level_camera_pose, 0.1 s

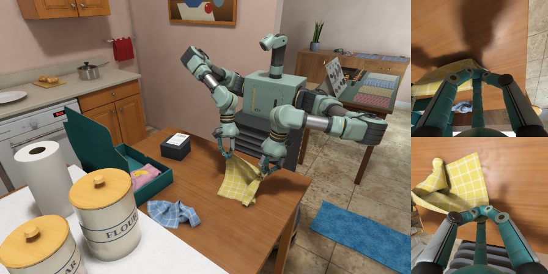R 93 592 873, 5 97 -24, -37 24 90, 0, tips 0 -4 146, 5 3 149, -6 8 149. L 236 594 760, -14 99 -2, 88 11 -46, 0, tips 0 5 147, 6 -1 144, -6 -10 145. Base. Camera 710, -1 50 87, 100 1 0
R523648468505597476463524590000t500500500i500500500m500500500 L559648440486599498588511454000t500500500i500500500m500500500 B500500500

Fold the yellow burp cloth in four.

R526655477506597476463524590052t500530476i460477459m537474461 L562656449486599500588512454036t500471478i469515471m530523471
